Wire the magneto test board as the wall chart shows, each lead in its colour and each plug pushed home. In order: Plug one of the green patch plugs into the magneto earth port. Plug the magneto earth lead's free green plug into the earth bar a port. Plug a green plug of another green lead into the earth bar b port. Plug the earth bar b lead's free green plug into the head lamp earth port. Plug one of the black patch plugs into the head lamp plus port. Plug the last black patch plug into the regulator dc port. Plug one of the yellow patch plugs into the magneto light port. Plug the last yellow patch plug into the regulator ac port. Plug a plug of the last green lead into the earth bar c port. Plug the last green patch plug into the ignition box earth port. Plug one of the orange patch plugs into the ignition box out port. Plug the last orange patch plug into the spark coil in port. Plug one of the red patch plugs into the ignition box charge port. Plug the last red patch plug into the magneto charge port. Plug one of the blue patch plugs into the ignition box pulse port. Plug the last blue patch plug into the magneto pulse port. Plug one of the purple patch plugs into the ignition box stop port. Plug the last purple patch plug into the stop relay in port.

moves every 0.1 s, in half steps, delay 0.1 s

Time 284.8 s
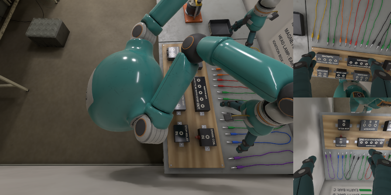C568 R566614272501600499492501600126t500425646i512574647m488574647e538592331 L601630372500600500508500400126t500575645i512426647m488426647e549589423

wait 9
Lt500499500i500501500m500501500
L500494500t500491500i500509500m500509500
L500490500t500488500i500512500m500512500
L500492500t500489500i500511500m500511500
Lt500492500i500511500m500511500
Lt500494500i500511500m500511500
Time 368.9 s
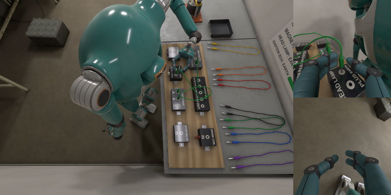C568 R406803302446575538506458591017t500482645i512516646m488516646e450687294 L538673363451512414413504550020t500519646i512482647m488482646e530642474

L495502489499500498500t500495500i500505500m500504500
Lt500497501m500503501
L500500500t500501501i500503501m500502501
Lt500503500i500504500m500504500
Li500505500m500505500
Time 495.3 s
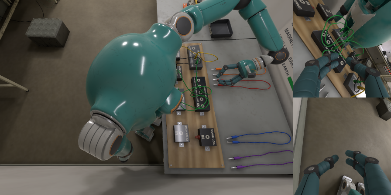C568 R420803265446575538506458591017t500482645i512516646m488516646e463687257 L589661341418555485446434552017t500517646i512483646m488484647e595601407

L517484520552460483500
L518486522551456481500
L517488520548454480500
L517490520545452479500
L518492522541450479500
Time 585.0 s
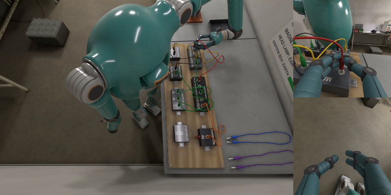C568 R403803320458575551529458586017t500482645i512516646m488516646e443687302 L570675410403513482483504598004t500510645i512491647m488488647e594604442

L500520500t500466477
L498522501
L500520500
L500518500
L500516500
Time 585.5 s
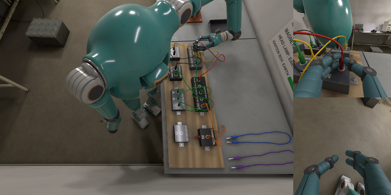C568 R403803320457575551529458586017t500482645i512516646m488516646e443687302 L570679410402513482483504598004t500510645i512491647m488488647e594607442

L500516500
hold
hold
L499508498t500469480i500526485m500527486
L500500500t500483490i500514492m500515493
L504498500t500500498i500499498m500501498
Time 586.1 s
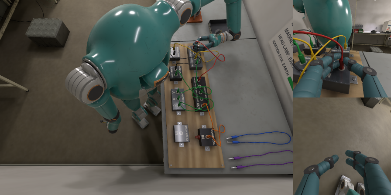C568 R402803321457575551529458586017t500482645i512516646m488516646e443687302 L570678410402513482483504598004t500510645i512490647m488488647e594607442

L513496503t500507501i500494500m500496500
L529488503t500507501i500493500m500496500
L541476506t500506501
L544454507t500502500i500498500
L539432507
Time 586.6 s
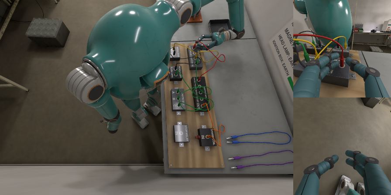C568 R403803320458575551529458586017t500482645i512516646m488516646e443687302 L577675411403514482483504598017t500518646i512483646m488484647e594604441

L525414501
L509408495
L488414490m500501500
L474430484
L466454482
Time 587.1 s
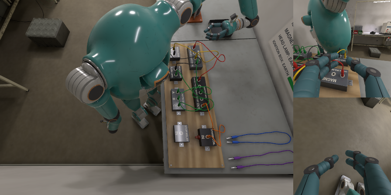C568 R403803320458575551529458586017t500482645i512516646m488516646e443687302 L581654411403514482483504598017t500518645i512484646m488483647e592589441

L466476482
L480492488500498500500
hold
L500500500
hold
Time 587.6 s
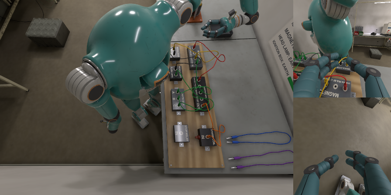C568 R403803320458575551529458586017t500482645i512516646m488516646e443687302 L574647407403514482482504598017t500518645i512484646m488484647e589581441

B501499500
B504496498
B509490494
B516484489
B522477485
B527472481
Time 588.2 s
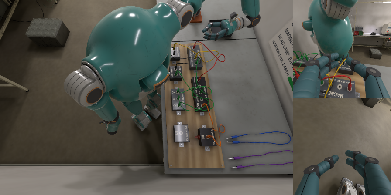C568 R402803317458575551530458586017t500482645i512516646m488516646e442687297 L575647401402514483484504599017t500518645i512484646m488484647e591581434

B530468479
B532466478
B532465478
B531466478
B529469480
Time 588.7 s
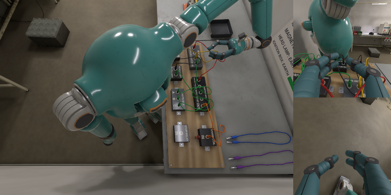C568 R398803297463575555537458583017t500482645i512516646m488516646e435687272 L577647366401514492492504600017t500518645i512484646m488484647e596581394

B525473482
B520478486
B515484489
B509491494
hold
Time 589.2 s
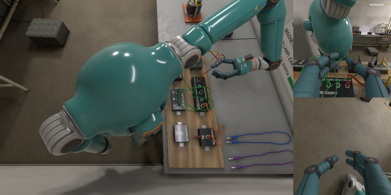C568 R394803285466575557542458580017t500482645i512516646m488516646e431687261 L577647344401514497498504600017t500518645i512484646m488484647e597581375

hold
hold
hold
hold
hold
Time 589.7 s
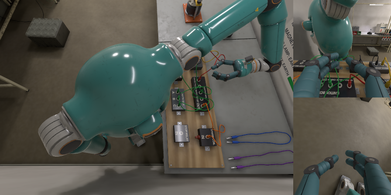C568 R394803285466575557542458580017t500482645i512516646m488516646e431687260 L577647343401514498498504600017t500518645i512484646m488484647e597581374

hold
L511500478494502496500
L521500453485502492500
L530500435475504486500
L534500426467506483500
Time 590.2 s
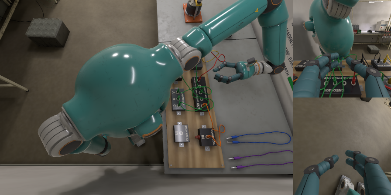C568 R394803285466575557542458580017t500482645i512516646m488516646e431687260 L580647336402518498500512599017t500518645i512484646m488484647e599584373

L536502425462510479500
L536504425459512476500
L533506429456514475500
L531506433456518475500
L528506436455520474500
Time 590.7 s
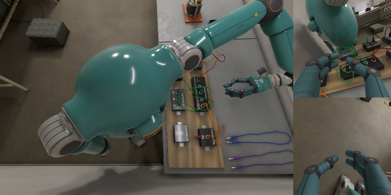C568 R394803285466575557542458580017t500482645i512516646m488516646e431687260 L590649317407537498517546587017t500518645i512484646m488484647e603592369

L526508442455522474500
L525510444454526472500
L525510447454528472500
L524510450456532471500
L521512453459534472500
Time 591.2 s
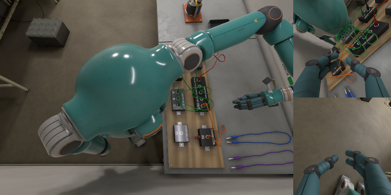C568 R394803285466575557542458580017t500482645i512516646m488516646e431687260 L597652301419559498549569553017t500518645i512484646m488484647e606599363

L520512456459536472500e509510478
L518514457460538471500
L518514460462542470500
L516518461465544471500
L515518463468546472500
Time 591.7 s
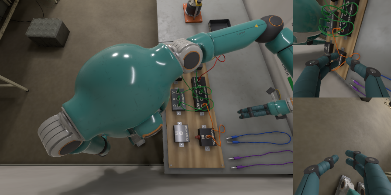C568 R394803285466575557542458580017t500482645i512516646m488516646e430687260 L602655290435576499576565509017t500518645i512484646m488484647e608602358

L514520466469548471500
L512520467471548470500
L513522469474550471500
L512524471477552472500
L512526471479554472500e504508482
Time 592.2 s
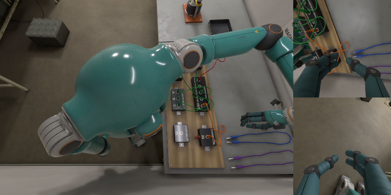C568 R394803285466575557542458580017t500482645i512516646m488516646e430687260 L607662280460592499581535452017t500518645i512484646m488484647e610608352

L509530473483554471500
L508534476487554471500
L509538478490556471500
L507540478493554472500
L505542484494548476500
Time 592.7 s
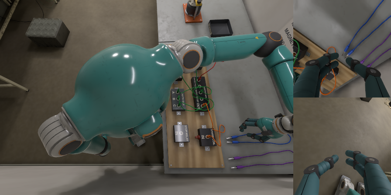C568 R394803285466575557542458580017t500482645i512516646m488516646e431687260 L610671273486599500550507414017t500518645i512484646m488484647e611612347

L503544489496542479500
L502544495498528487500
L501542497501514493500
L501526497500504496500
hold
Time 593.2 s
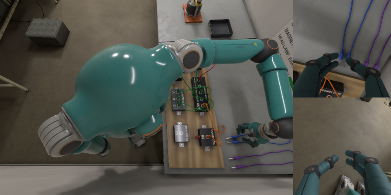C568 R394803285466575557542458580017t500482645i512516646m488516646e431687260 L611682271500600500525500403017t500518645i512484646m488484647e610617345

L501500502500500500500
L501500502
hold
L498502501
L496514502500502500500
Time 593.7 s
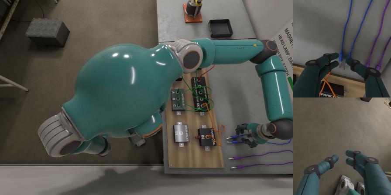C568 R394803285466575557542458580017t500482645i512516646m488516646e431687260 L611683271500600500525500403017t500518645i512484646m488484647e610617345

L496528505500506500500
L496536505500508500500
L497534504500506500500
L496530502500504500500
L498526501t500496500i500504500m500504500
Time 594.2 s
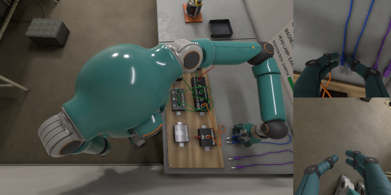C568 R394803285466575557542458580017t500482645i512516646m488516646e431687260 L610691272500600500521500402017t500518645i512484646m488484647e610620346

L500522500i500505500m500505500
L500518500t500496500m500505500
L500516500t500496500i500505500m500505500
Lt500495500i500505500
Lt500498500i500505500m500501500
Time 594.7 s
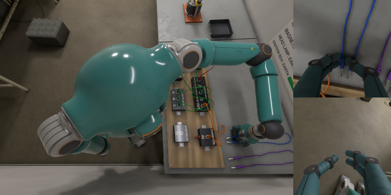C568 R394803285466575557542458580017t500482645i512516646m488516646e431687260 L610693271500600499520499402008t500514646i512490647m488487647e609622345

Lt500496499i500503499m500503499
Lt500487494i500510496m500511496
Lt500478489i500516492m500518493
Lt500476486i500519490m500520491
L499514503t500478489i500517492m500518493
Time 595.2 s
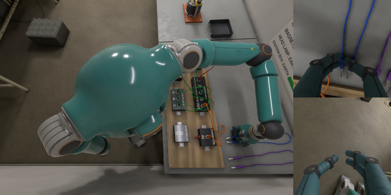C568 R394803285466575557542458580017t500482645i512516646m488516646e431687260 L610693271500600499520499402004t500511645i512491646m488488646e609622345

L499508503t500481491i500515494m500516494
L499500503t500483492i500513494m500514494
L499488503t500484493i500512495m500513495
L499470503t500485493m500512495
L497446504t500486493i500511495
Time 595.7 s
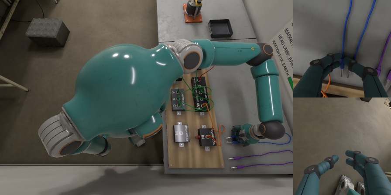C568 R394803285466575557542458580017t500482645i512516646m488516646e431687260 L610692272500600500520500402004t500512645i512491646m488489646e609621346

L495430507501496502500
L493420513500484509500t500487494m500511496
L490418521501470515500i500510495
L487422527502460521500
L484428531505454527500
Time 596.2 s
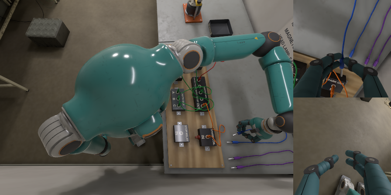C568 R394803285466575557542458580017t500482645i512516646m488516646e431687260 L608672275492600500535502406005t500512645i512491646m488488647e610611350

L482440534509450527500i500510496
L481448537512448528500
L482456539515448528500
L480460540515448530500e487458531
L480466540519450528500e486458530
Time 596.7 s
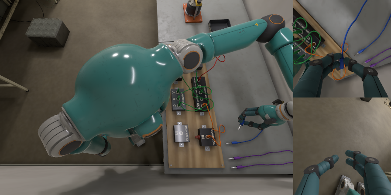C568 R394803285466575557542458580017t500482645i512516646m488516646e431687260 L602656285467595500570524433005t500512645i512491646m488488647e608600358

L478470540522450529500
L479476542524452530500
L479480542527454531500
L477484543531454529500
L477488543533456530500
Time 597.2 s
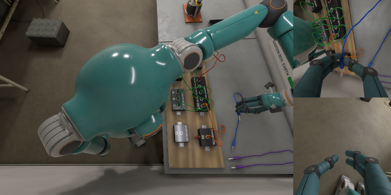C568 R394803285466575557542458580017t500482645i512516646m488516646e430687260 L596649297443582499580556479005t500512645i512491646m488488647e604590366

L477490543535458529500
L476494546538460530500
L476496546540462529500
L476500546542464530500
L476502546545466531500
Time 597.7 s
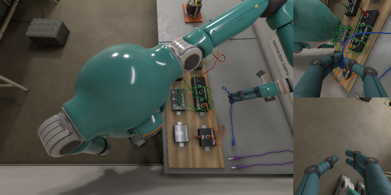C568 R394803285466575557542458580017t500482645i512516646m488516646e430687260 L588646310421561499557574536005t500512645i512491646m488488647e599582371

L475506544547470530500
L474510547547472530500
L474514547549476529500
L474516547550478528500
L474520547551480530500
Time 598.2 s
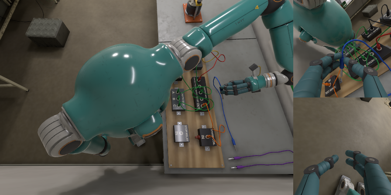C568 R394803285466575557542458580017t500482645i512516646m488516646e430687260 L581649323407537499523558578005t500512645i512491646m488488647e599583372

L474526547551484530500
L474532547550488528500
L474536545549490526500
L474540545549492525500
L477542539540494522500
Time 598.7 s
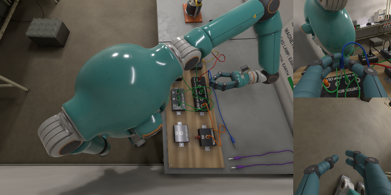C568 R394803285466575557542458580017t500482645i512516646m488516646e430687260 L574656334401514500503523597005t500511645i512491646m488488647e600590373

L482542531531498518500
L486540525521500510500
L489534519509500504500
L495520512503500501500
L497506504
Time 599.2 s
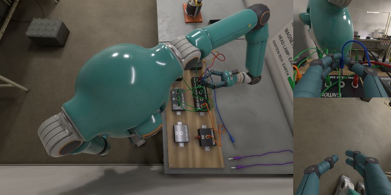C568 R394803285466575557542458580017t500482645i512516646m488516646e430687260 L570666341400503499499502600005t500511645i512491646m488488647e601602375

hold
hold
L512512485
L523526475498500501500e510538484
L518528482
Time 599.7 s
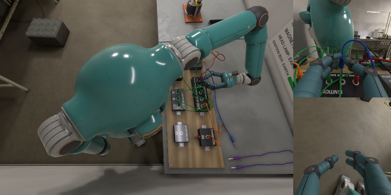C568 R394803285466575557542458580017t500482645i512516646m488516646e431687260 L573668339400503499499502600005t500511645i512491646m488488647e602607373

L506520495
L500510504504500498500
L499504512509500500500
L499502516513498500500
L501502515516498501500
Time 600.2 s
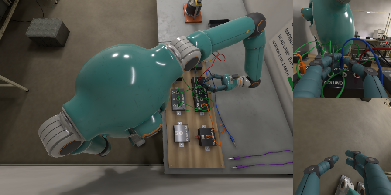C568 R394803285466575557542458580017t500482645i512516646m488516646e432687260 L573671340400503499499497600005t500511645i512491646m488488647e602609373

L501500515521500501500
L501502515522500500500
L504502516520500499500
L506502517518500500500
L506500517516500501500
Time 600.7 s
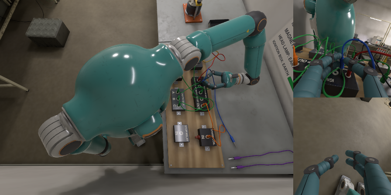C568 R394803285466575557542458580017t500482645i512516646m488516646e432687260 L574672344400503499499478598005t500511645i512491646m488488647e602608373

L505498515
L504488512496500500500
L501476506484500499500
L493468490473500500500
L484470477469502500500
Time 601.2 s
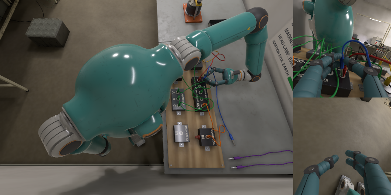C568 R394803285466575557542458580017t500482645i512516646m488516646e432687260 L574667346400502499499486599005t500511645i512491646m488488647e601603374

L482484473470502499500
L484498477478500500500
L490502485487500500500
hold
hold
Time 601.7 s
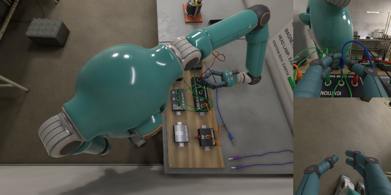C568 R394803285466575557542458580017t500482645i512516646m488516646e432687260 L571666341400503500500503600005t500511645i512491646m488488647e601602374

hold
L502516508498498501500
L505530513494498501500
L504530512491500500500
L501522506491500500500
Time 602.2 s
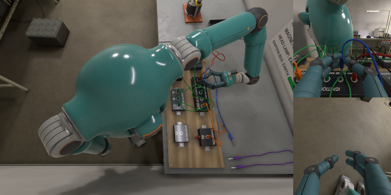C568 R394803285466575557542458580017t500482645i512516646m488516646e432687260 L572670343400502499499507600005t500511645i512491646m488488647e601606374

L495512498491500500500
L492504493490502498500
L489500492490502498500
L491500491493500499500
L495492494500500500500
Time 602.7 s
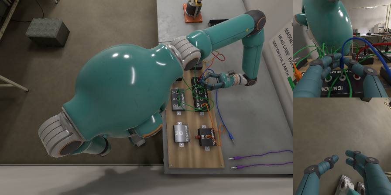C568 R394803285466575557542458580017t500482645i512516646m488516646e432687260 L570672342400503499499515599005t500511645i512491646m488488647e601608374

L501484497507500501500
L506474499516498501500
L509470500522498500500
L505480502516500501500
hold
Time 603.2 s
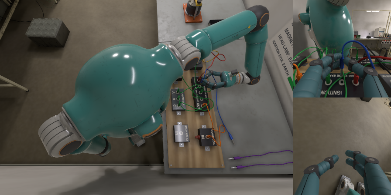C568 R394803285466575557542458580017t500482645i512516646m488516646e432687260 L571666341400503499499502600005t500511645i512491646m488488647e601602374

L500500500
hold
L502502499
L509512500
L515522499501500502500
L506524499
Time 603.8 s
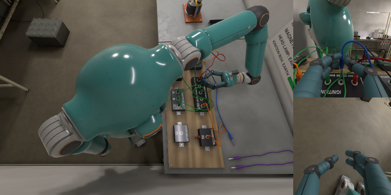C568 R394803285466575557542458580017t500482645i512516646m488516646e432687260 L572668341400502499499502600005t500511645i512491646m488488647e602606374

L496520500
L491514500
L493512499
L498510501
L504510500
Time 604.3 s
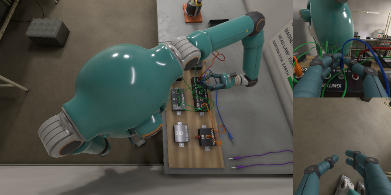C568 R394803285466575557542458580017t500482645i512516646m488516646e432687260 L571672341400501499499502600005t500511645i512491646m488488647e602610374

L504510500
L502510499
hold
hold
hold
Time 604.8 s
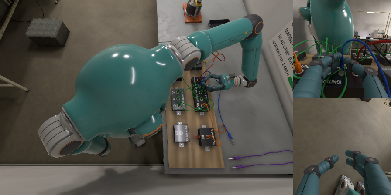C568 R394803285466575557542458580017t500482645i512516646m488516646e432687260 L572674341400501499499502600005t500512645i512491646m488488647e602612373

hold
hold
L500500500499500498500t500484492i500513494m500514494
L499498503498500496500t500483492i500514494
L501500502
